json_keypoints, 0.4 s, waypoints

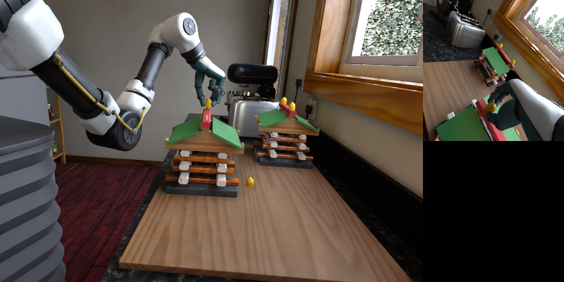R 534 -290 241, 2 1 -100, 79 -61 1, 14, tips 15 32 124, 24 61 125, 6 61 125, -10 42 56, -22 41 51. Base. Camera -252 -615 366, 89 35 -28, 38 -92 6
{"arm": {"points": [531.3, -291.2, 361.3, 520.6, -279.6, 241.2, 547.3, -300.1, 241.5], "thumb": [15.3, 32.3, 124.0], "index": [24.0, 61.3, 125.2], "middle": [6.2, 60.7, 124.5], "ring": [-10.4, 42.3, 56.1], "little": [-21.8, 41.3, 50.9]}, "base": [0.0, 0.0, 0.000]}

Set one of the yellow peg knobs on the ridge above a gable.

{"arm": {"points": [531.9, -290.7, 351.1, 526.7, -283.5, 231.0, 542.6, -295.7, 231.3], "thumb": [16.9, 41.7, 121.8], "index": [22.8, 55.2, 123.4], "middle": [6.1, 56.9, 123.0], "ring": [-10.6, 42.3, 56.1], "little": [-21.3, 41.1, 51.2]}}
